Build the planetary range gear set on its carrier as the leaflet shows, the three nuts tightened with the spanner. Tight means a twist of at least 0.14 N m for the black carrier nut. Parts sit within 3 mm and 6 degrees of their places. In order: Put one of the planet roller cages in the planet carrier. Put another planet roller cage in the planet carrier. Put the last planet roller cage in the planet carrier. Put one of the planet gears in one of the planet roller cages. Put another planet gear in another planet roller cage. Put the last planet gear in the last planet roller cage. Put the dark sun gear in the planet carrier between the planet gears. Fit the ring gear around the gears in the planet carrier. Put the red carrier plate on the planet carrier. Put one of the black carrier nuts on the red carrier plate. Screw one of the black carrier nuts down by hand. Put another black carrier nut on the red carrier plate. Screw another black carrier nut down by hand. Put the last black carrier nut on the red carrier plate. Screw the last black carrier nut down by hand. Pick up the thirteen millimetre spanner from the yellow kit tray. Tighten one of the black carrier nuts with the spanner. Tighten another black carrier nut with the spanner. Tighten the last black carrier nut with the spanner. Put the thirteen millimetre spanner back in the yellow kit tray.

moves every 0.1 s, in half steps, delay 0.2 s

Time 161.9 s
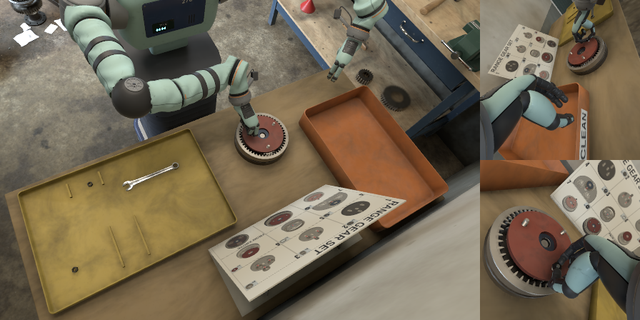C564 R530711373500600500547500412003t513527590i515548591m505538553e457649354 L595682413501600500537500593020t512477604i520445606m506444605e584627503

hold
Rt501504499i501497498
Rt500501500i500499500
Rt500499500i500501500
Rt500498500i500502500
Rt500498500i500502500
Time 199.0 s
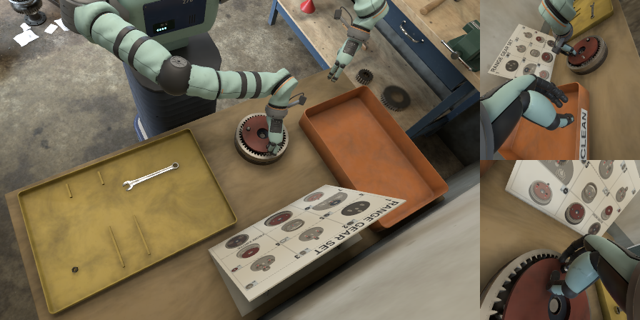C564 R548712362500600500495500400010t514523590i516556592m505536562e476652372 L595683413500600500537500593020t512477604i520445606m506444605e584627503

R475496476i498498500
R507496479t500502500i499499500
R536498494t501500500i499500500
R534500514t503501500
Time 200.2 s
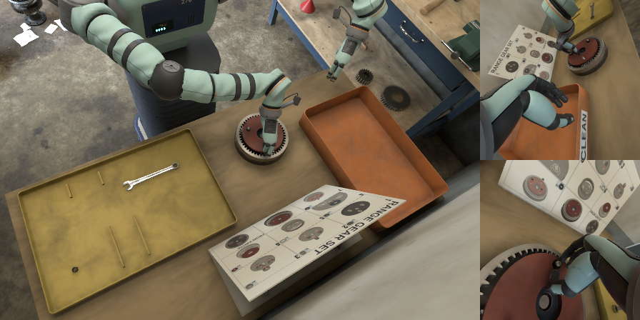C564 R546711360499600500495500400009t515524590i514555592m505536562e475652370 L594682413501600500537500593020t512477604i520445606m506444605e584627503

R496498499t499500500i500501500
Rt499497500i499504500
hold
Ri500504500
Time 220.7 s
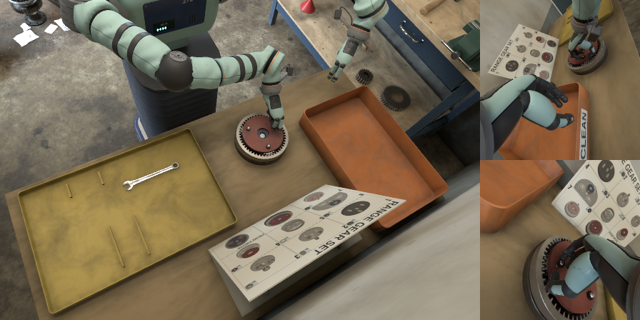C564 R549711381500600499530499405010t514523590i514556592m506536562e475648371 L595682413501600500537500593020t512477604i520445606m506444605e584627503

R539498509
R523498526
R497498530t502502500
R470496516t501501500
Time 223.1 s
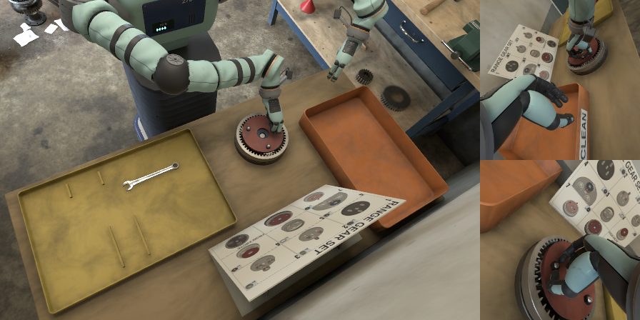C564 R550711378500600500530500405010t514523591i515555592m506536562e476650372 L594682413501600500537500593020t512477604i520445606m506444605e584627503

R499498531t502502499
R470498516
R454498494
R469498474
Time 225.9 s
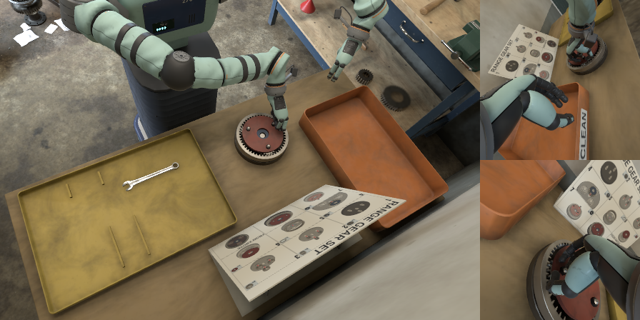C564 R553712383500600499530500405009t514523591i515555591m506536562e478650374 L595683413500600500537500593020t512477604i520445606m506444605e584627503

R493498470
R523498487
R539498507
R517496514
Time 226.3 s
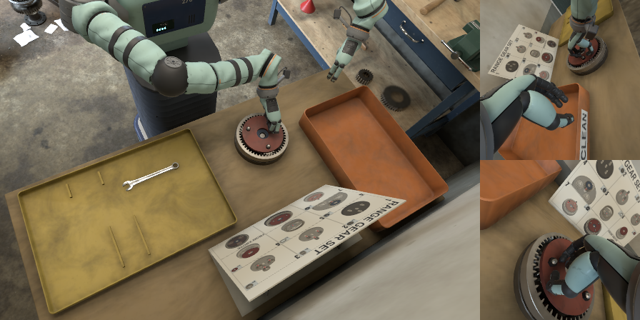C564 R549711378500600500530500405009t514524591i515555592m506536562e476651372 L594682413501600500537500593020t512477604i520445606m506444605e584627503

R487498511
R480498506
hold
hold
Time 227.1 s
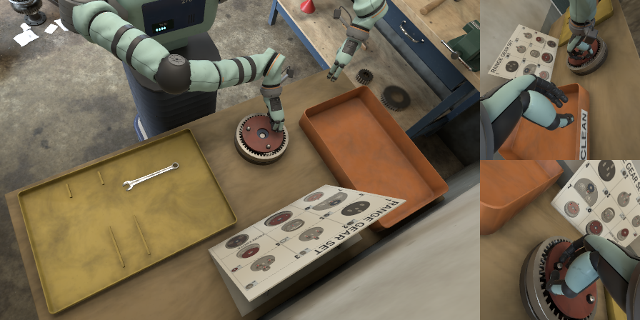C564 R551712380500600499530500405009t514524591i515555591m506536562e477650373 L594682413501600500537500593020t512477604i520445606m506444605e584627503

R496496501t500496500i499504500
Rt500497500i499504501
hold
Ri500500501
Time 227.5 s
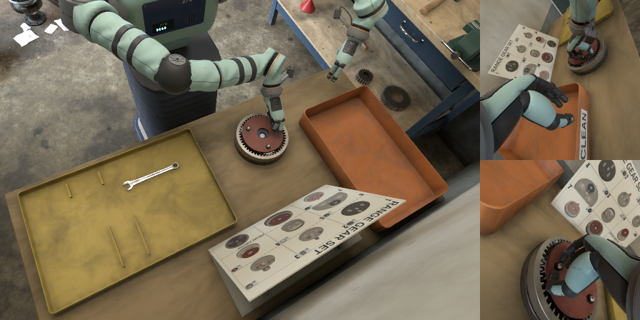C564 R551712381500600500530500405014t514521591i514559591m506536562e477650373 L594682413501600500537500593020t512477604i520445606m506444605e584627503

Ri500499500
R498486502
R498468502
R489444495
R476420490
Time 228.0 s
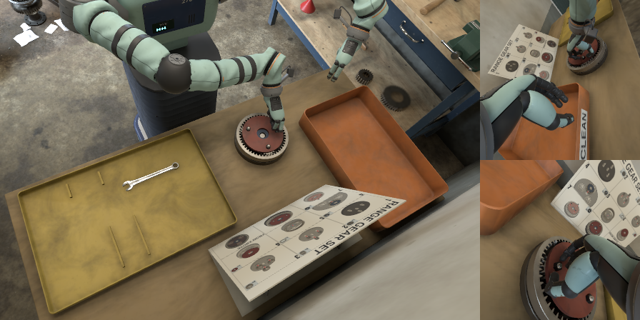C564 R551710381500600499530500405014t514520591i514558592m506536562e477649373 L594682413501600500537500593020t512477604i520445606m506444605e584627503

R448428478502496500500
R415462460502494500500
R393488447500494500500
R385496445500494500500
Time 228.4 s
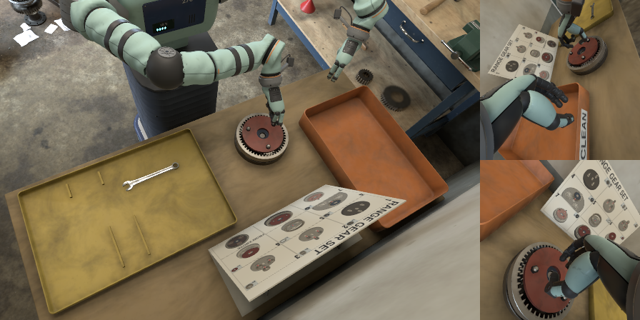C564 R543696377500600500532500405014t514520591i514558592m506536562e467639363 L595682413501600500537500593020t512477604i520445606m506444605e584627503

R383498447502494502500
R385500447501494504500
R385500445502494502500
R385500445500494502500
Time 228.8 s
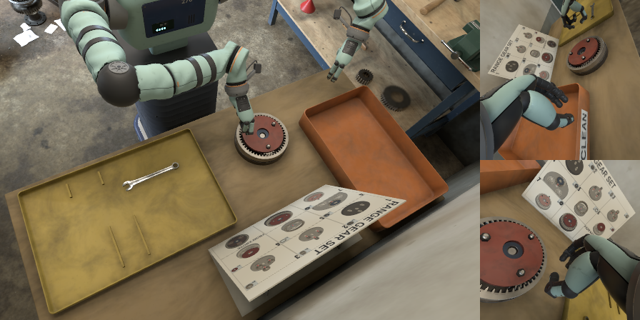C564 R519696364501600500537500407014t514520591i514558592m506536562e443636348 L594682413501600500537500593020t512477604i520445606m506444605e584627503

R385502447500494502500
R385502445502494502500
R385502445502494502500
R385504447500494502500
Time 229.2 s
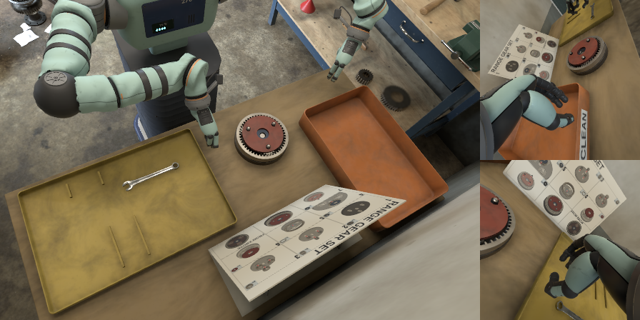C564 R494696353501600500541500409014t514520591i514558592m506536562e413638343 L594682413501600500537500593020t512477604i520445606m506444605e584627503

R387506448500494502500
R391512449500496502500
R409526457500496502500
R440548474
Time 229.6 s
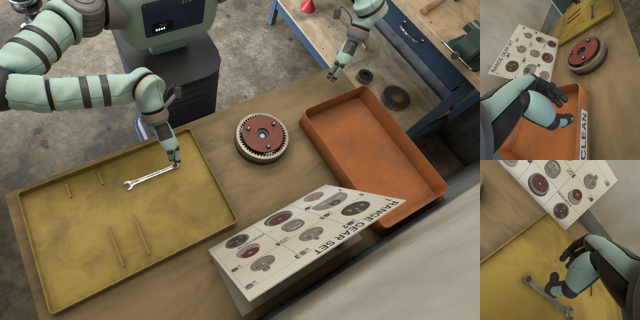C564 R470698340500600500546500411014t514520591i514558592m506536562e382639351 L594682413501600500537500593020t512477604i520445606m506444605e584627503

R470554487500498500500
R491542496
R498524500
R498508502
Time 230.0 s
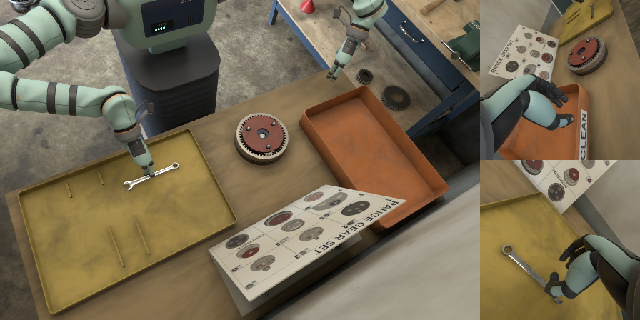C564 R458708335500600500548500412014t514520591i514558592m506536562e375643354 L594682413501600500537500593020t512477604i520445606m506444605e585627503

hold
hold
hold
hold
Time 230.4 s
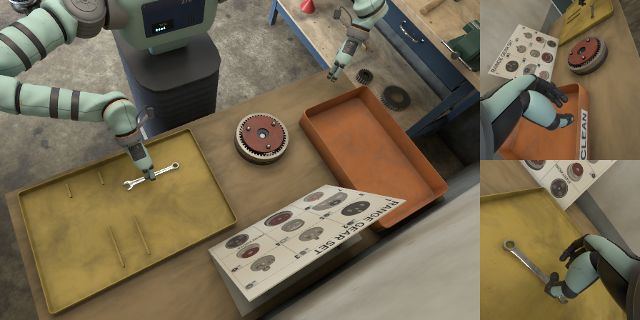C564 R458710335500600500548500412014t514520591i514558592m506536562e375644354 L594682413501600500537500593020t512477604i520445606m506444605e584627503

R500498500
R502498500
hold
hold
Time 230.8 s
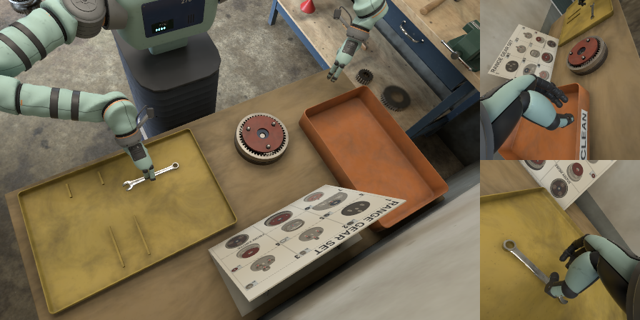C564 R459710335500600500548500412014t514520591i514558592m506536562e375644354 L594682413501600500537500593020t512477604i520445606m506444605e584627503

hold
R496520501500502500500
R496542499
R496550499
R496548501
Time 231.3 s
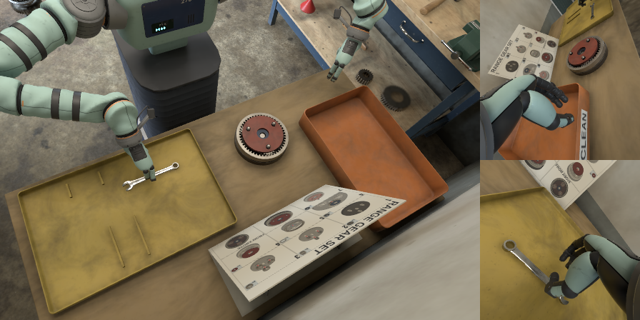C564 R458714335500600500547500412014t514520591i514558592m506536562e376647353 L594682413501600500537500593020t512477604i520445606m506444605e584627503

R497538503
R498526502
R498512502
R497504503500502500500
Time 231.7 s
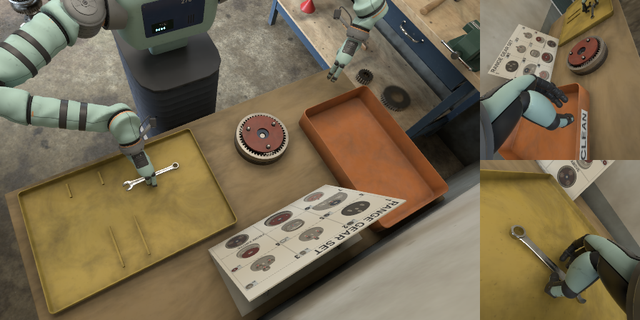C564 R458723335500600500547500412014t514520591i514558592m506536562e377653352 L594682413501600500537500593020t512477604i520445606m506444605e584627503

hold
R498502502
Rt500502500i500498501
Rt500505500i500496501
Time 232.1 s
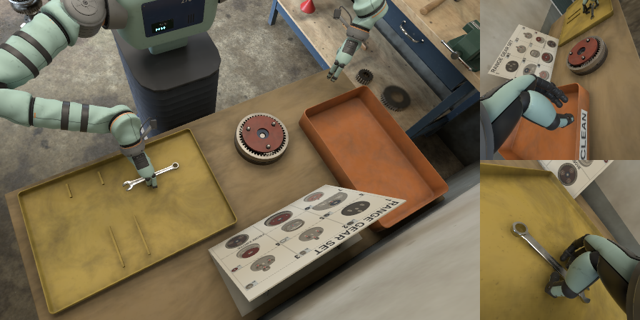C564 R458724334500600500546500411014t514521590i514558591m506536562e377653352 L594682413501600500537500593020t512477604i520445606m506444605e585627503

hold
Ri500496501
Ri500496501
Ri500496501
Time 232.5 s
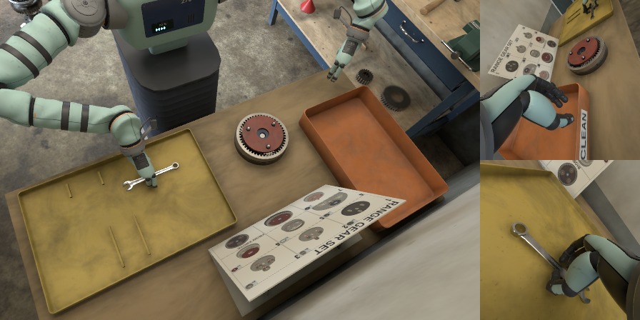C564 R458724334500600500546500411008t514525590i515554591m506536562e377653352 L594682413501600500537500593020t512477604i520445606m506444605e585627503

Rt500502500i500496501
Rt500503500i500496501
Rt500498500i500498501
Rt501501499i500499499m500500499
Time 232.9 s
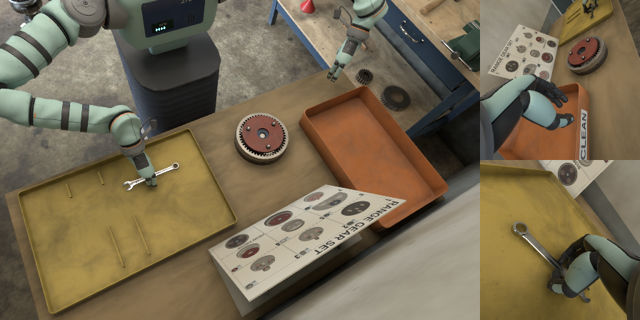C564 R458724334500600500546500411004t514526590i515549591m506536562e377653352 L594682413501600500537500593020t512477604i520445606m506444605e585627503

Rt501503498i501497498m500500498
R497502503t501506498i501496498m500500497
Rm500500497
R498492502t501506499i501495499m500500497
R498480502m500500497
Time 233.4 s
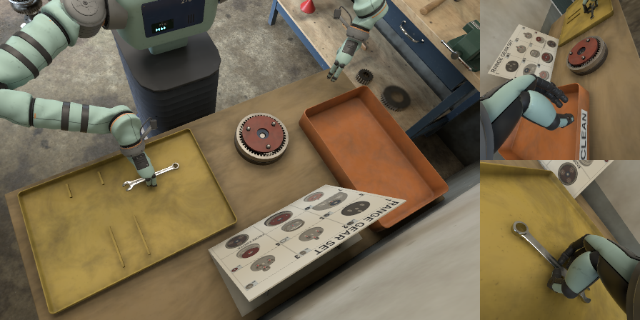C564 R458724334500600500546500411003t515527589i516549590m506536560e377653352 L594682413501600500537500593020t512477604i520445606m506444605e584627503

R498460502
R497446495t500504498m500500497
R488452464
R477466429
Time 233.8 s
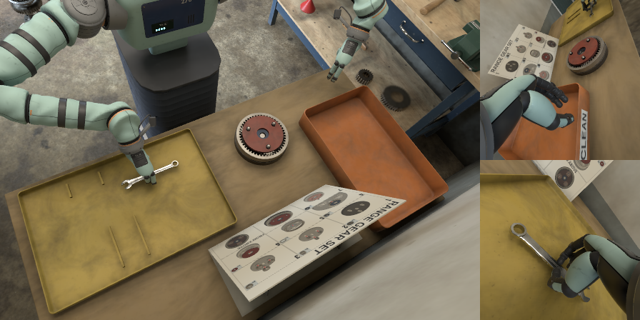C564 R458717334500600500546500411002t515527590i516548591m506536556e376649353 L594682413501600500537500593020t512477604i520445606m506444605e584627503

R469480409t501506497i500495498m500501499
R465490402e495486505
R465496402t501508497i500495498m500501499
R466498404498498500500
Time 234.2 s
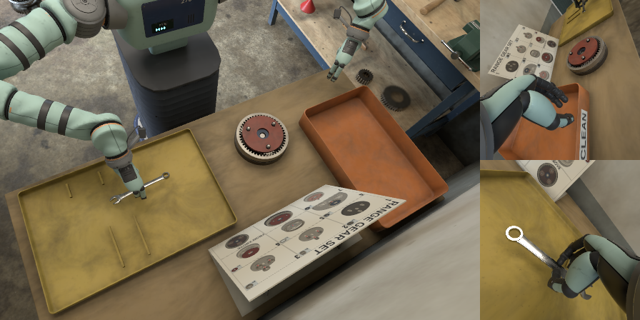C564 R452713315500600501546501411002t514527591i516547591m506537554e373644355 L594682413501600500537500593020t512477604i520445606m506444605e584627503

R469502409
R473510422
R482526453
R493538484
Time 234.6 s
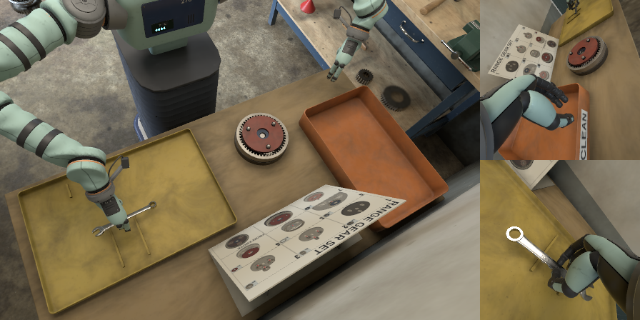C564 R446714295500600501547501412002t514527591i516547591m506537554e375646354 L594682413501600500537500593020t512477604i520445606m506444605e584627503

R498532500
R500520502
R499510504
hold
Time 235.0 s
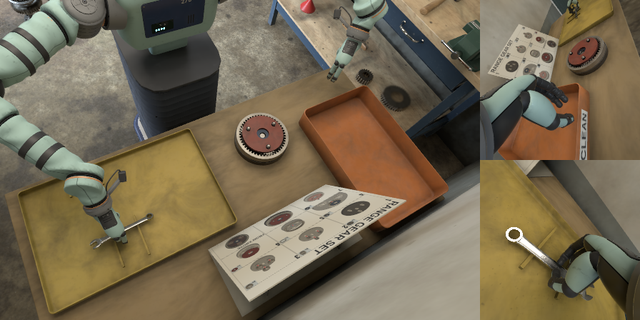C564 R445721293500600500547500412002t514527591i516547591m506537554e377649353 L594682413501600500537500593020t512477604i520445606m506444605e584627503

hold
hold
R498500502t501504498i501498499
Rt500500501i500499500
Rt500499500i500501500
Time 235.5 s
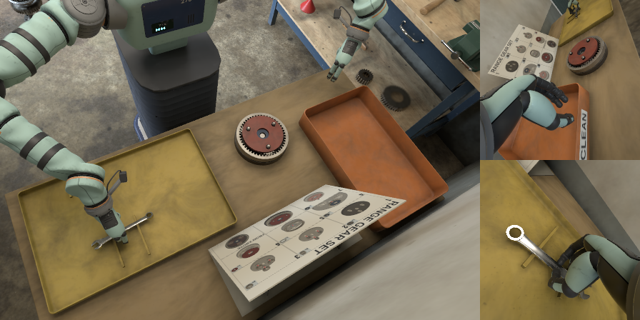C564 R445722293500600500547500412002t514527591i516547591m506537554e377650353 L594682413501600500537500593020t512477604i520445606m506444605e584627503

Rt500498500i500502500
Rt500497500i500502500
Rt500496500i499503500
Rt500495500i499506500m500499503
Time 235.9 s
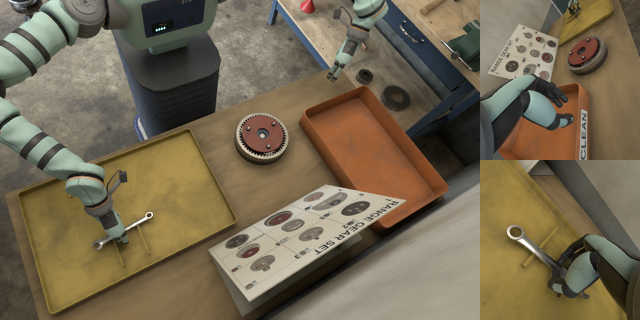C564 R445722293500600500547500412005t514526591i516549591m506537554e377650353 L594682413501600500537500593020t512477604i520445606m506444605e584627503

Rt500498500m500500505
Rm500500505
Rt501501500i500501501m500500505
hold
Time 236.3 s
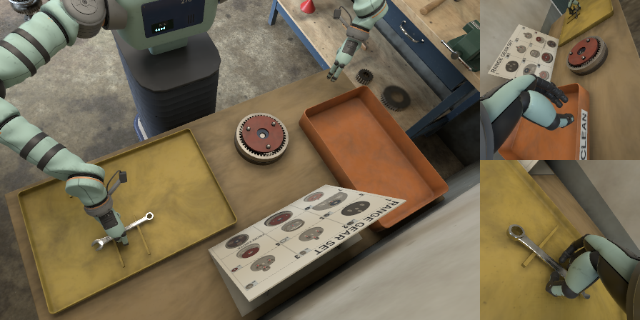C564 R445722293500600500547500412011t514522591i515555591m506537558e377650353 L594682413501600500537500593020t512477604i520445606m506444605e584627503

R500498500t500501499m500500503
R500500500
R500502502
R499502504
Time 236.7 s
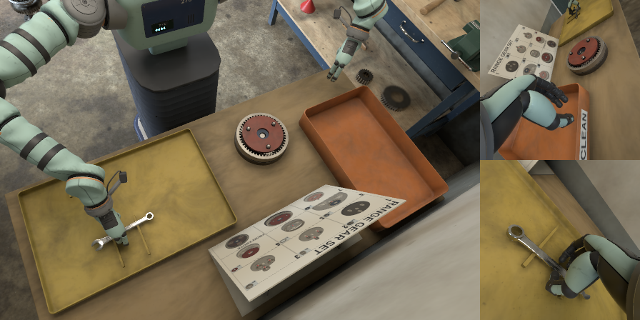C564 R445722293500600500547500412010t514523590i515555592m506537562e377650352 L594682413501600500537500593020t512477604i520445606m506444605e584627503

hold
R498498502
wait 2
R500498502t500504500i500495500
hold
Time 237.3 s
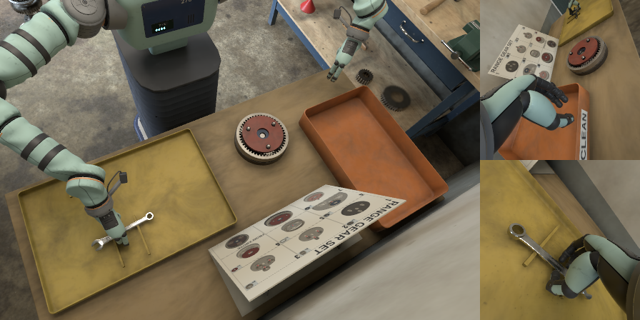C564 R445723293500600500547500412010t514523590i515555592m506537562e377650352 L594682413501600500537500593020t512477604i520445606m506444605e584627503

Rt500504500i500495500
Ri500495500
Rt500498500i500499499
Rt501501498i501496497m500500499
Rt501505497i501494496m500500497
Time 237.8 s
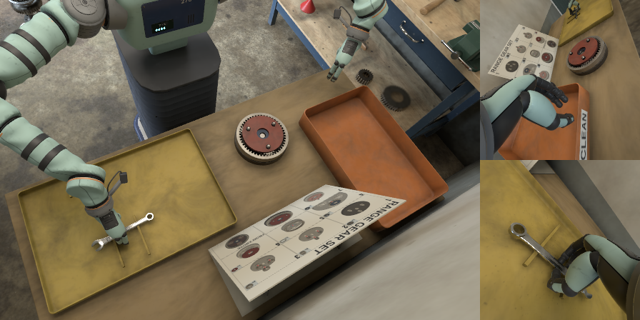C564 R445723293500600500547500412004t514527591i515550593m506537562e377650352 L594682413501600500537500593020t512477604i520445606m506444605e584627503

Rt501507497i501494497
Rt500507497i501494497m500500497
Ri501494498m500500497
Rt501507498
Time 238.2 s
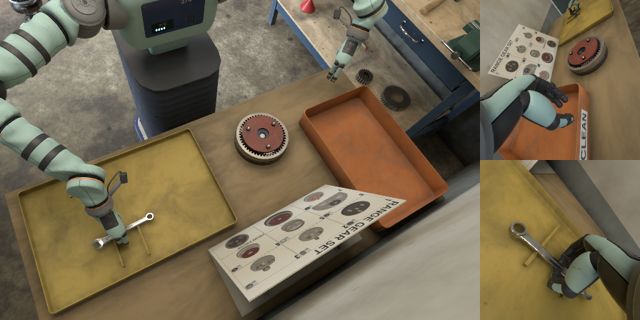C564 R445723293500600500547500412003t515527589i515548591m506537560e377650352 L594682413501600500537500593020t512477604i520445606m506444605e584627503

Ri501493497m500500497
hold
R498488502
R498472502t501508497m500500498
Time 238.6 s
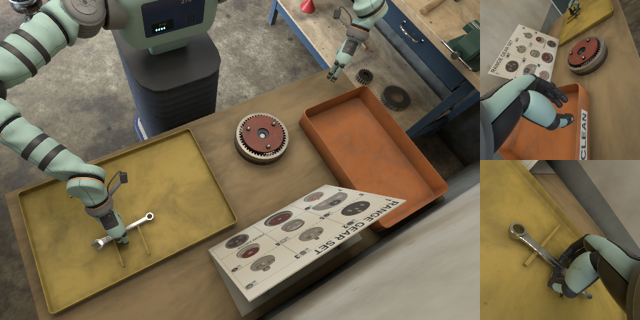C564 R445723293500600500547500412003t515527590i515548591m506537556e377650352 L594682413501600500537500593020t512477604i520445606m506444605e584627503

R500446502
R500416502
R508400510500494498500m500501498
R523398526500486500500
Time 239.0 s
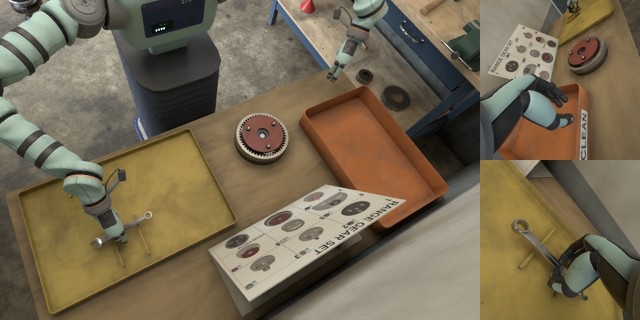C564 R445715293500600500547500412002t515528590i515548592m506537554e375645354 L594682413501600500537500593020t512477604i520445606m506444605e584627503

R545420547500474500500e504466501
R568458569502460500500
R582484580502452500500
R585494585502448500500
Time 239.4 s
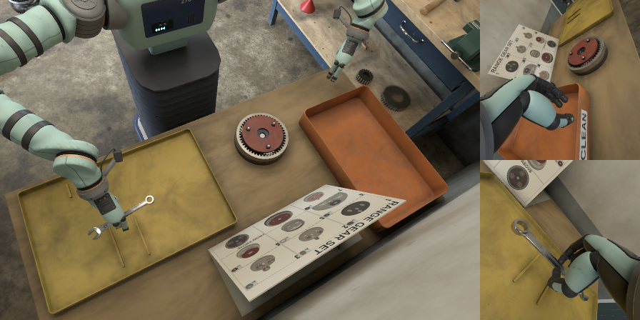C564 R452696300500600499559499420003t515528590i515548592m506538552e375638355 L594682413501600500537500593020t512477604i520445606m506444605e584627503

R585498587502448498500
R585498587502448498500
R585498587502448500500
R585498585504450501500e564510471
